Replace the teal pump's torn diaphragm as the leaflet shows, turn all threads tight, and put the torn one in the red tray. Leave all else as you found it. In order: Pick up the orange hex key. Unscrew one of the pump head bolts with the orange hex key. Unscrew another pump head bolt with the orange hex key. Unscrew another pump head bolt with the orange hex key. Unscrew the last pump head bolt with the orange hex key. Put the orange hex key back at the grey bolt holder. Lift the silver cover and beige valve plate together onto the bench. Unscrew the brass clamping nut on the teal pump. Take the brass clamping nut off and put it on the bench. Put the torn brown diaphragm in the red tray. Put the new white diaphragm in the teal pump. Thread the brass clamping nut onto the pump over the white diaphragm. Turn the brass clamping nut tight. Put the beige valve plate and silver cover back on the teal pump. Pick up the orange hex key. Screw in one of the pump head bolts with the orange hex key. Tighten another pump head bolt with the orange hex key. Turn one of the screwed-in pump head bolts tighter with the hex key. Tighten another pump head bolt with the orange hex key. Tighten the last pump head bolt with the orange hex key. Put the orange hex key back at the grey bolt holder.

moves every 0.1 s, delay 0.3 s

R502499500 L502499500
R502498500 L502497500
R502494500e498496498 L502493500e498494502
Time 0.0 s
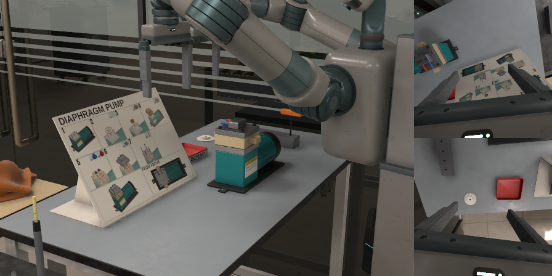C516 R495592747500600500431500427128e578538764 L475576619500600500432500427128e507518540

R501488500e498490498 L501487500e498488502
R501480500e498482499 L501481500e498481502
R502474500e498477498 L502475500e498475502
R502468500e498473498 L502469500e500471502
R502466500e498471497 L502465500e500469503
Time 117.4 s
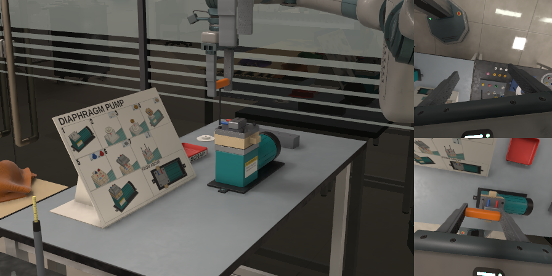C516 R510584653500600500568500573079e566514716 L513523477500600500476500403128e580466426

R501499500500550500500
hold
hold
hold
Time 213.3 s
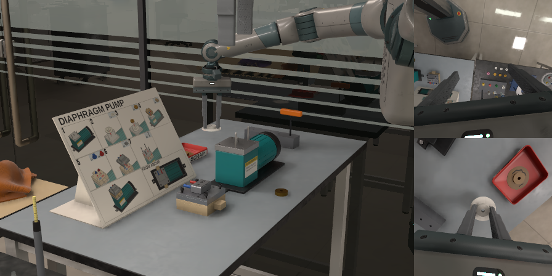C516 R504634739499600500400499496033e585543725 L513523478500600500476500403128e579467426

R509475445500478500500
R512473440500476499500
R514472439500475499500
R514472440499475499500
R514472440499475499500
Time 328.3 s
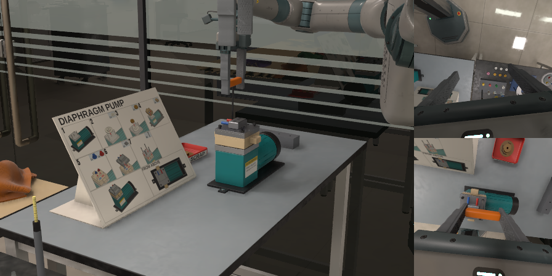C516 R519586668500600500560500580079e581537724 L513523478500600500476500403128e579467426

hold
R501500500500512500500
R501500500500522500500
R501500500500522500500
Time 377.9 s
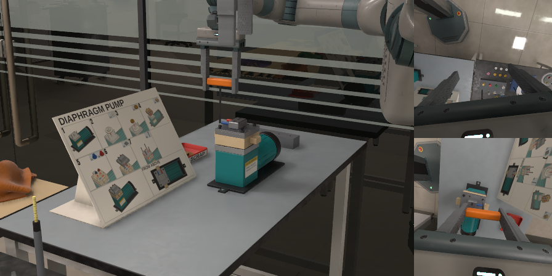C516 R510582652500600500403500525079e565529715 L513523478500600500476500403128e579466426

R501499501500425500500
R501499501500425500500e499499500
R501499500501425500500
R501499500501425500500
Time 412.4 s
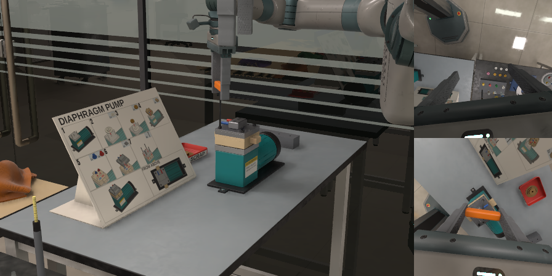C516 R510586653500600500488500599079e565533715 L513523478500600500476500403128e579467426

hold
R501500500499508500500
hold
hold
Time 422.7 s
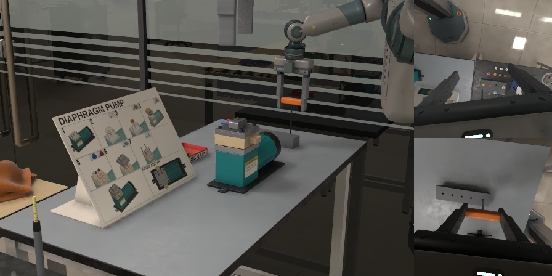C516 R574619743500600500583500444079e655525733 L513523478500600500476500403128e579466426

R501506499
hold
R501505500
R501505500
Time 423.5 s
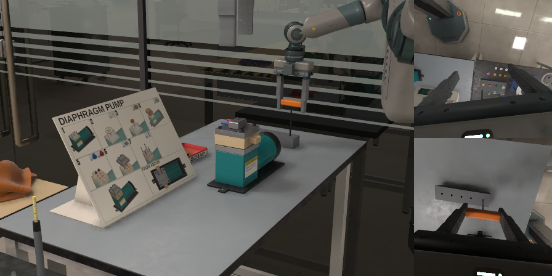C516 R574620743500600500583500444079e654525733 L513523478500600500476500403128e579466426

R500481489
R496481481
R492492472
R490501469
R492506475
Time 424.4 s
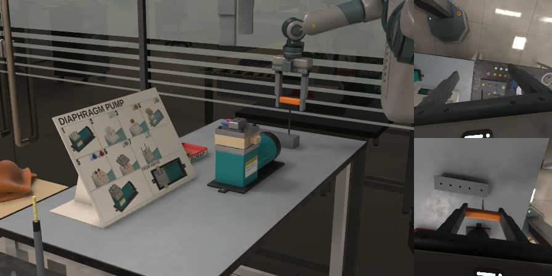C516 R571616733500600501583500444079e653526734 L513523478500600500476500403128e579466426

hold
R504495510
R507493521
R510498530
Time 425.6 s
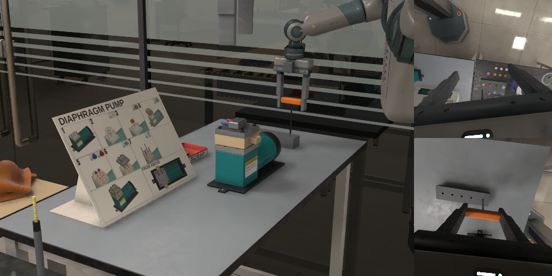C516 R574618743500600500583500444079e655525733 L513523478500600500476500403128e579466426

R501502499
R501504499
R501505500
R501506500
R501506499
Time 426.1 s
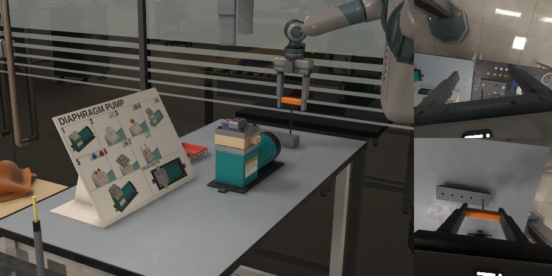C516 R574618743500600500583500444079e655525733 L513523478500600500476500403128e579466426

R501505499
R501503499
hold
hold
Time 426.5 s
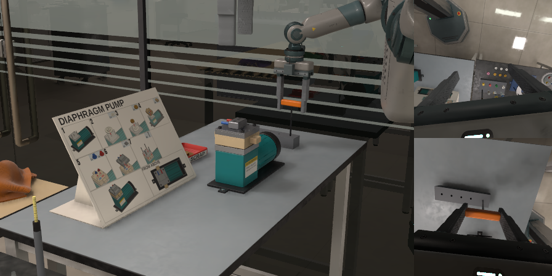C516 R574621744500600500583500444079e654525733 L513523478500600500476500403128e579466426

hold
R501506499
R501513499
R501519499
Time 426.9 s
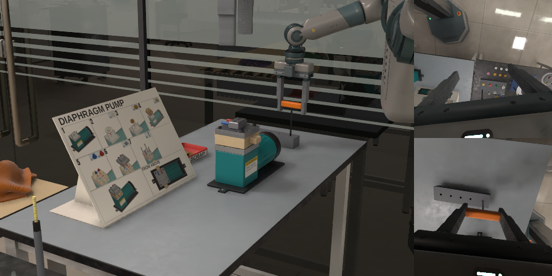C516 R574621744500600500583500444079e654525733 L513523478500600500476500403128e579466426

R501520500
R501514500
hold
hold
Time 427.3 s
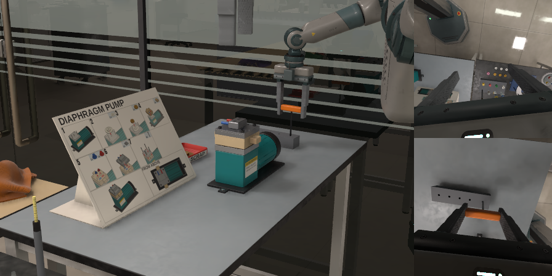C516 R574627743500600500583500444079e652526734 L513523478500600500476500403128e579466426

R501500499
hold
hold
R501500499500500500531
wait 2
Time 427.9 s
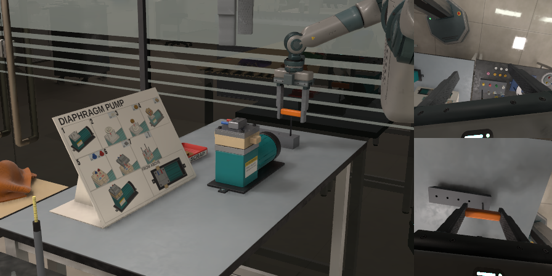C516 R574629744500600500583501444079e652527734 L513523478500600500476500403128e579466426

hold
R501492499
R501482499
R500472500
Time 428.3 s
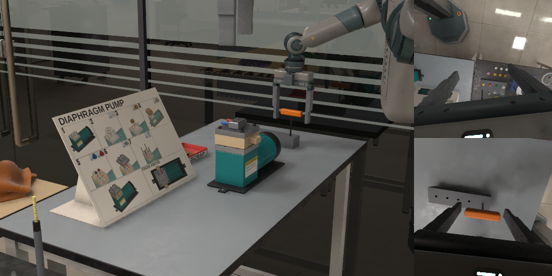C516 R574629743500600500583500444110e652527734 L513523478500600500476500403128e579466426

R500466500
R502462496e511496497 Le499499501
R504457489
R507455481
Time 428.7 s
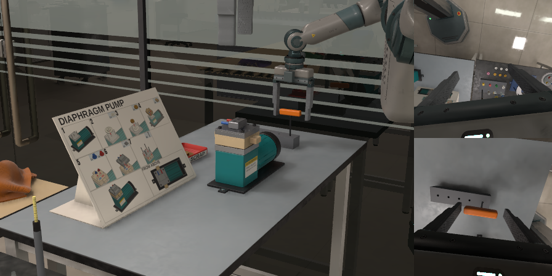C516 R574624743500600500583501444110e654525733 L513523478500600500476500403128e579466426

R510455474
R511456469
R512457466
R510464471
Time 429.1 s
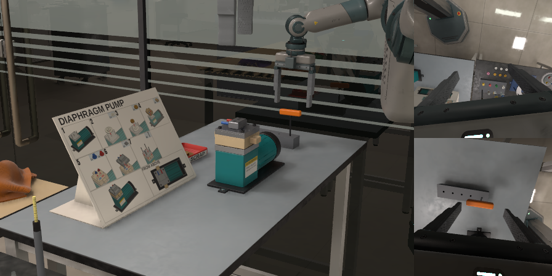C516 R575610740499600500583501444110e659523732 L513523478500600500476500403128e579466426

R507477480
hold
hold
hold
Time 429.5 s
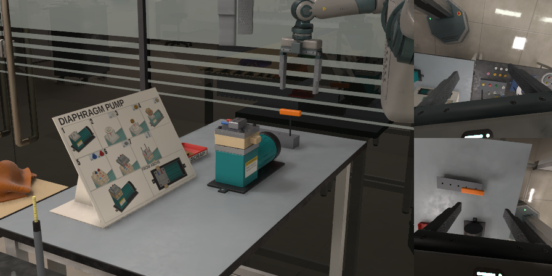C516 R579598731499600501583501444110e664521731 L513523478500600500476500403128e579466426

hold
hold
hold
hold
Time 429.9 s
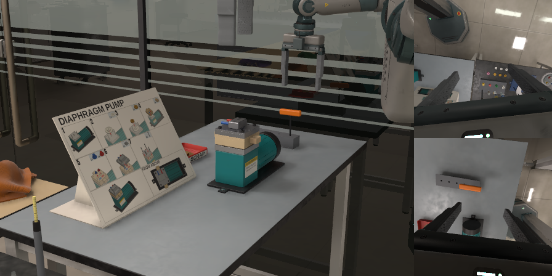C516 R579596729500600500583501444110e664521731 L513523478500600500476500403128e579466426

R501499500
hold
hold
hold
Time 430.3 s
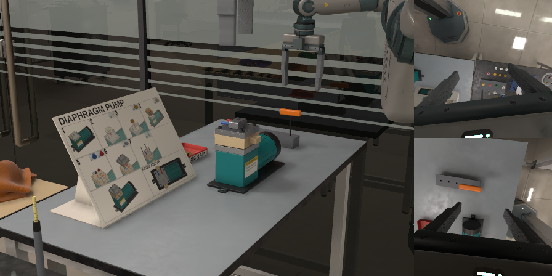C516 R579596729500600500583500444110e664521731 L513523478500600500476500403128e579466426

hold
hold
hold
hold
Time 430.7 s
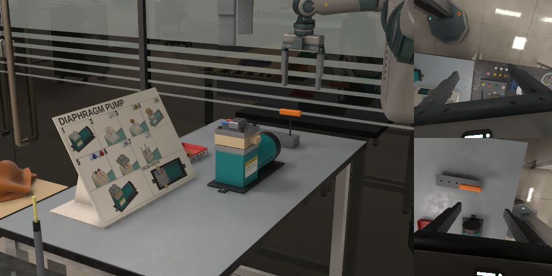C516 R579596729500600500583500444110e664521731 L513523478500600500476500403128e579466426

done
